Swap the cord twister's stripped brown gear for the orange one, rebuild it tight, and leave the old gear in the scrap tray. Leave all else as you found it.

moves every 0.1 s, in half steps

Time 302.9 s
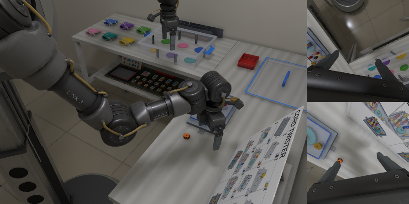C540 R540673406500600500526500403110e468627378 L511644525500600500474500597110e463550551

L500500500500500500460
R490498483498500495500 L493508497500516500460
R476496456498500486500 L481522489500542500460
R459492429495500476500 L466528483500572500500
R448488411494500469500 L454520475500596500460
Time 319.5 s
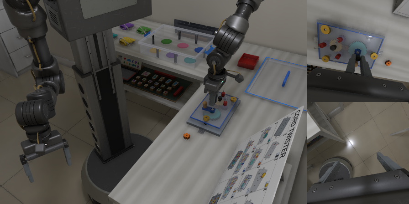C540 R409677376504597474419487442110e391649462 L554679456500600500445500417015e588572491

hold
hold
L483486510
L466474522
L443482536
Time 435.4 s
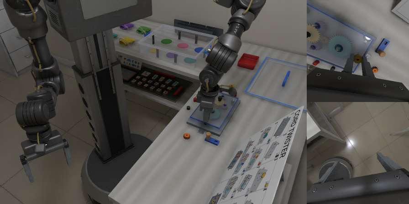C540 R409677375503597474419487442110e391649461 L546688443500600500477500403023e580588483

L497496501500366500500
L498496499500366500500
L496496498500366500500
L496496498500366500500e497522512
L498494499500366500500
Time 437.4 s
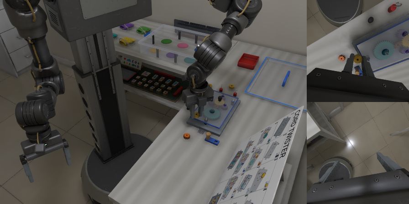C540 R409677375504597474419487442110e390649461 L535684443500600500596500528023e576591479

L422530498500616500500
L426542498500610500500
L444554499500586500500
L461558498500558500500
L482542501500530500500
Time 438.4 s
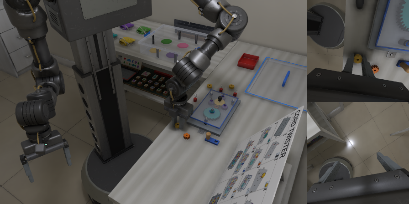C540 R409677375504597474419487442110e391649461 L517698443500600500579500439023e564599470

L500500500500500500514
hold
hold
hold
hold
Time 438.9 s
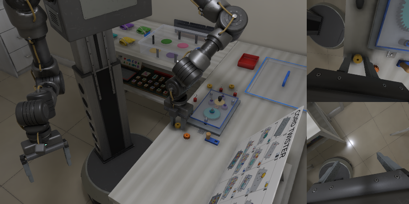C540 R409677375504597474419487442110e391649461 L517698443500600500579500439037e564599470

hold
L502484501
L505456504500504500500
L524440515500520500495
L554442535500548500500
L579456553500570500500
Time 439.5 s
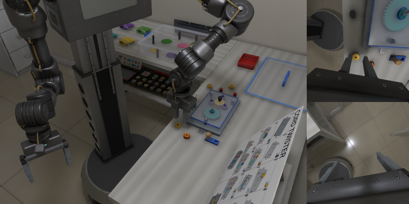C540 R408678375504597474419488442110e391649461 L522688446500600500569499428032e570592472

L592466563502582501500
L598476565502586501500
L600482566500590500500
L598486565500590500500
L600490566500590500500
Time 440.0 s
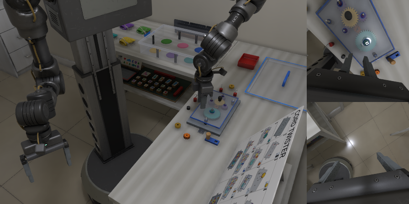C540 R409677375504597474419488442110e391649461 L545682461500600500505500400032e587581493

L596496565500588500500e539460594
L594500564500586500500
L576516551500570500500
L545538531500542500500
L518544513500520500500
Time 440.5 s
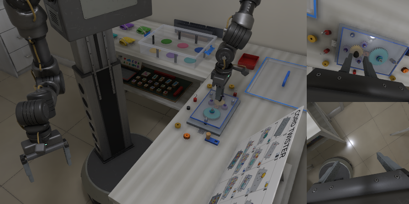C540 R409677376504597474419487442110e391649461 L565685473499600500447500415032e594575511

L505528502
L501512498501502498468
hold
hold
hold
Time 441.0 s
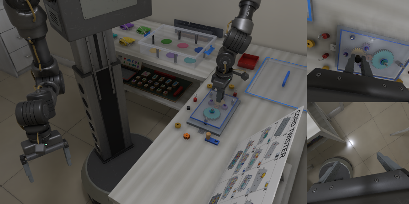C540 R409677375504597474419487442110e391649461 L566689474500600500444500417017e593578511

hold
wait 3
L500494500
L500488500
L500478500
L498470499
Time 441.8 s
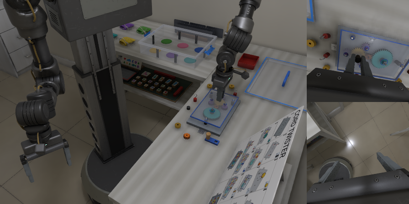C540 R409677375503597474419487442110e391649461 L566687474500600500444500417017e593577511

L498466499
L500466500
L500476500
hold
hold
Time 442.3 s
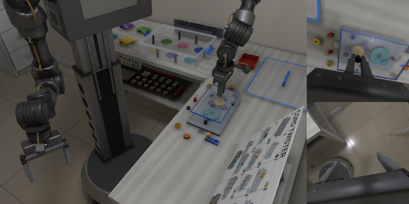C540 R409677375503597474419487442110e391649461 L566681474500600500444501417017e594573512

L500498500
hold
L515492496
L541482487
L572480475e506472507
L598488467e503476497
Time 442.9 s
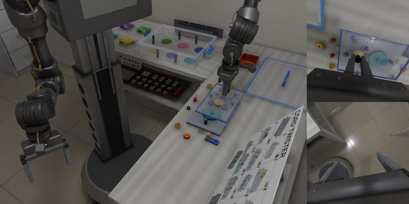C540 R409677375504597474419487442110e391649461 L573678471500600500444500417017e595570513

L615502464e500486489
L620516462498500499500
L613532463
L601552466498500499500
L572568475
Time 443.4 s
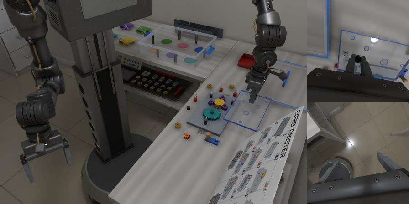C540 R409677375503597474419487442110e391649461 L599684462500600500444500417017e593572506

L541576487
L512562497
L500536500
L497514501
hold
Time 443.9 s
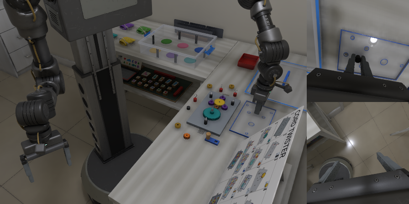C540 R409677375503597474419487442110e391649461 L605696460500600500444500417017e589582500

hold
hold
L500500500500500500515
hold
hold
hold
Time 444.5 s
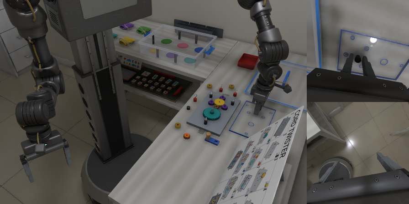C540 R409677375504597474419487442110e391649461 L605696460500600500444500417027e589582500

L498494499
L496472500500504500500
L488448501500512500495
L456442506500546500500
L419452510500580500500
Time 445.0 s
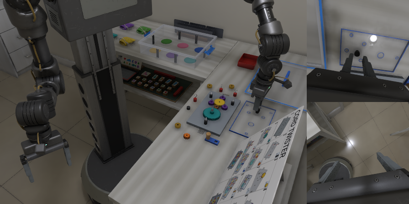C540 R409677375503597474419487442110e391649461 L601689460500600500435500424027e592575503

L396468513502604501500e510478526
L390476512502612501500e505492518
L390486512499614502500e501494498
L388490511499614502500e498496486
L390498510502610501500e494512480
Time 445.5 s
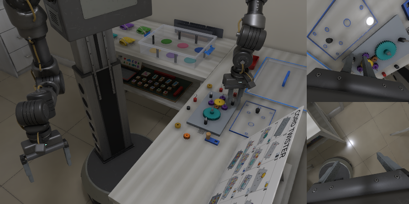C540 R409677375503597474419487442110e390649461 L575683464500600499400500506027e593571505

L399506510502600501500e490520474
L431526508500570500500
L463542503499538502500
L490538502
L497520501
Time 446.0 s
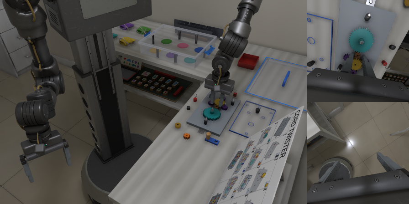C540 R409677375504597474419487442110e391649461 L560689466500600500417500555027e590578501

L500506500500500500500
hold
hold
hold
hold
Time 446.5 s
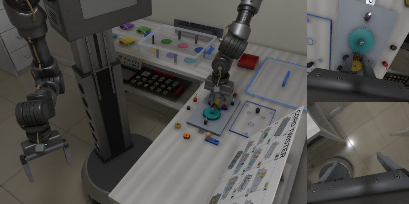C540 R409677375504597474419487442110e391649461 L560690466500600500417500555027e590578500

L502502501
L502504501
L500508500
L500510500
L500510500
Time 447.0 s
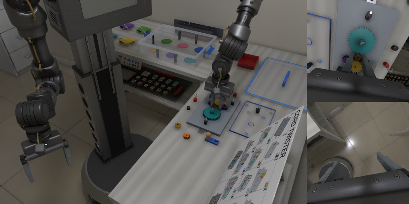C540 R409677375504597474419487442110e391649461 L561691466500600500417500555027e590579500

L500508500
L500508500
L500510500
L500508500
hold
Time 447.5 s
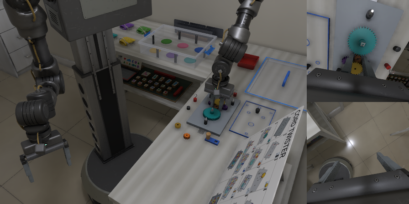C540 R409677375504597474419487442110e391649461 L561693466500600500417500555027e590581500

hold
L500500500500500500473
hold
hold
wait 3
L499494502
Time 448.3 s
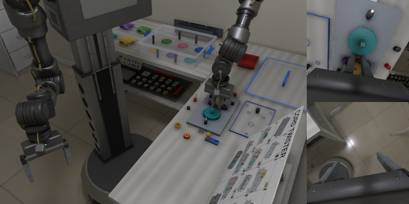C540 R409677375504597474419487442110e391649461 L561693466500600500417500555018e589581500

L499486502
L500478500
L502474501
L500474500
L500476500
